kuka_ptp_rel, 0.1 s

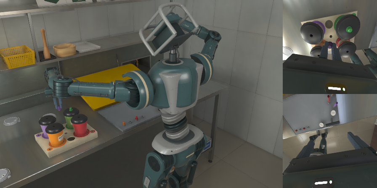R joints 130 62 -100 97 -67 113 -141, 401 -338 435, 0 0 -100, 0 -100 0, 110. L joints 104 59 -110 75 99 -84 -7, 516 430 214, 0 -1 -100, -37 -93 1, 13. Torso joints 490. Base. Camera -814 840 902, 72 -55 -43, -61 -79 -2

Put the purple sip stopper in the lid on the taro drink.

R: PTP_REL {A1 -0.03, A2 0.08, A3 -0.02, A4 0.14, A5 -0.03, A6 -0.07, A7 0.04}
L: PTP_REL {A1 -0.62, A2 -0.96, A3 -0.46, A4 -4.79, A5 0.83, A6 0.24, A7 -3.90}
L: GRIP(8.8)
